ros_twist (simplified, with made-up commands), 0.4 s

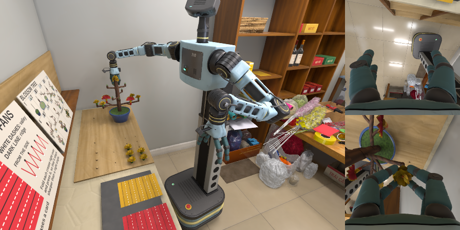R 404 -645 284, 0 0 -100, 12 -99 0, 15, tips 19 -15 130, 19 16 130, -19 18 130, -19 -17 130. L 260 396 286, 0 0 -100, 0 -100 0, 112, tips 19 66 131, 19 -66 131, -19 -66 131, -19 66 131. Base. Camera 692 820 751, -44 -77 -47, -87 49 2

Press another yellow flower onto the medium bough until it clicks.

right_twist: {linear: {x: 0.014, y: 0.002, z: -0.013}, angular: {x: 0.00, y: 0.00, z: 0.00}}
right_gripper: {position: 0.001}
right_thumb: {thumb_x: 0.000, thumb_y: -0.012, thumb_z: 0.004}
right_index: {index_x: 0.000, index_y: 0.013, index_z: 0.003}
right_middle: {middle_x: 0.000, middle_y: 0.011, middle_z: 0.005}
right_ring: {ring_x: 0.000, ring_y: -0.014, ring_z: 0.007}
left_twist: {linear: {x: 0.000, y: 0.000, z: 0.000}, angular: {x: 0.00, y: 0.00, z: 0.00}}
left_gripper: {position: 0.112}
left_thumb: {thumb_x: 0.000, thumb_y: 0.000, thumb_z: 0.000}
left_index: {index_x: 0.000, index_y: 0.000, index_z: 0.000}
left_middle: {middle_x: 0.000, middle_y: 0.000, middle_z: 0.000}
left_ring: {ring_x: 0.000, ring_y: 0.000, ring_z: 0.000}
cmd_vel: {linear: {x: 0.000, y: 0.000}, angular: {z: 0.000}}
